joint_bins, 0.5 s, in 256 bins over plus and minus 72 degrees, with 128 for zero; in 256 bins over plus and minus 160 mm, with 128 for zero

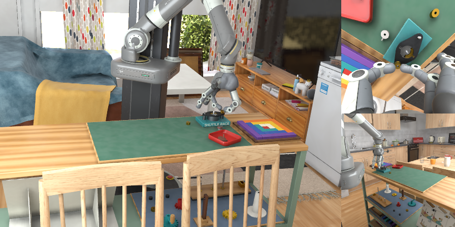R joints -104 39 -48 107 22 59 134, 267 511 906, 0 0 -100, -38 -92 0, 10, tips 0 -19 158, 30 105 171, 0 15 159, -30 108 170. Torso joints 743. Base. Camera 1933 750 1494, -90 -26 -35, -29 95 6

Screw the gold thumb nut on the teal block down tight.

145 120 152 128 110 119 81 23 128 125 129 128 128 128 128 131 128 128 129 127 129 128 128 128
